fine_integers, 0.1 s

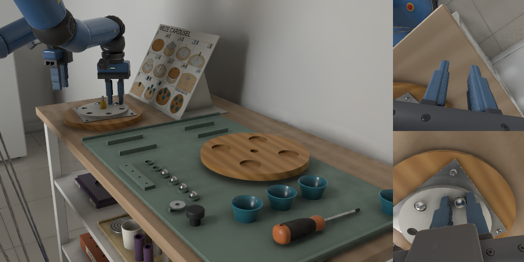R 464 158 45, 0 0 -100, 86 -51 0, 23. L 344 340 72, -1 0 -100, 73 68 0, 29. Base. Camera -38 -1135 429, 50 80 -34, 85 -53 0
46418,15778,4489,-27303,-15517,74,2322,34426,33971,7167,-12579,-28728,0,2880,0,0,0

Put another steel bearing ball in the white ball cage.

46382,15703,5558,-27303,-15516,77,2322,34420,33955,7176,-12579,-28728,-2,2880,-12,10,1
